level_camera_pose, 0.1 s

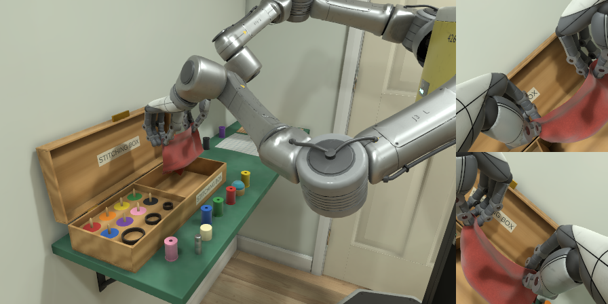R -96 319 928, -18 98 4, -96 -18 22, 0, tips 18 48 133, 25 60 136, 6 58 135, -11 53 131. L -155 314 804, -14 98 10, 79 17 -59, 0, tips 18 -48 132, 24 -63 135, 6 -59 135, -11 -58 131. Base. Camera 498, 1 39 92, 100 -3 0
R476580482482598504404482522000t500500500i500500500m500500500r500500500 L461579451486598510579517441000t500500500i500500500m500500500r500500500 B500500500

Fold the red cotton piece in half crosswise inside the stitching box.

R479585481482598504404482522000t501513495i498489496m501497499 L464584449486599510579517441000t500490496i499507497m500504498
